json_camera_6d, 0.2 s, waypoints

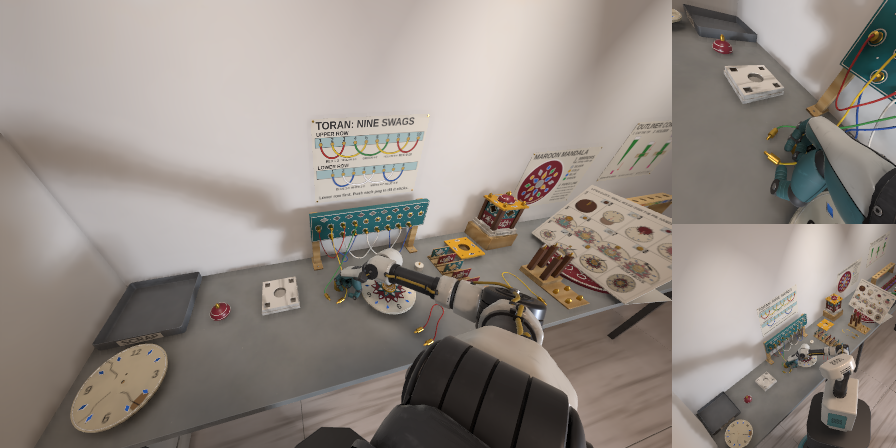R 35 253 808, -19 90 39, -75 -39 54, 12, tips 17 28 107, 17 66 108, 6 43 74, -10 40 66, -22 39 59. Base. Head -45 35. Camera 717, 0 -82 -58
{"arm": {"position": [0.035, 0.253, 0.808], "rotation": [-0.639, 0.186, -0.746, -0.745, -0.388, 0.542], "gripper": 0.012, "thumb": [0.017, 0.028, 0.107], "index": [0.017, 0.066, 0.108], "middle": [0.006, 0.043, 0.074], "ring": [-0.010, 0.040, 0.066], "little": [-0.022, 0.039, 0.059]}, "base": [0.000, 0.000, 0.000], "head": [-0.784, 0.610]}

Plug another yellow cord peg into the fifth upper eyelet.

{"arm": {"position": [0.033, 0.257, 0.812], "rotation": [-0.637, 0.186, -0.748, -0.747, -0.388, 0.540], "gripper": 0.012, "thumb": [0.017, 0.027, 0.106], "index": [0.017, 0.067, 0.108], "middle": [0.006, 0.044, 0.074], "ring": [-0.010, 0.040, 0.065], "little": [-0.021, 0.039, 0.058]}, "base": [0.000, 0.000, 0.000], "head": [-0.784, 0.610]}
